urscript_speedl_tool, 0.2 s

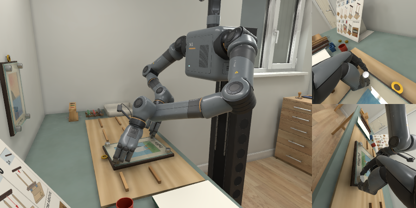R -22 379 947, -38 92 -9, -2 -10 -99, 10, tips 17 28 123, 25 64 125, 6 44 74, -13 40 67. L -140 382 699, -36 93 11, 6 -9 99, 9, tips 17 -28 123, 25 -63 125, 6 -44 75, -13 -40 67. Base. Camera 425, 0 23 97, 100 0 0

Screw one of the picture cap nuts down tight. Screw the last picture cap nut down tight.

speedl(in_tool([-0.002, 0.001, 0.001, 0.34, 0.23, 0.74]), a=5) # right
rq_move(255) # right
set_thumb([0.002, 0.032, -0.011]) # right
set_index([-0.005, -0.034, -0.015]) # right
set_middle([0.000, 0.001, -0.008]) # right
set_ring([0.000, -0.005, -0.008]) # right
speedl(in_tool([0.000, -0.003, 0.000, -0.15, -0.35, 0.68]), a=5) # left
rq_move(255) # left
set_thumb([0.003, -0.022, -0.007]) # left
set_index([0.000, 0.020, -0.010]) # left
set_middle([0.000, -0.001, -0.008]) # left
set_ring([0.000, 0.005, -0.008]) # left
set_base([0.000, 0.000, 0.00])
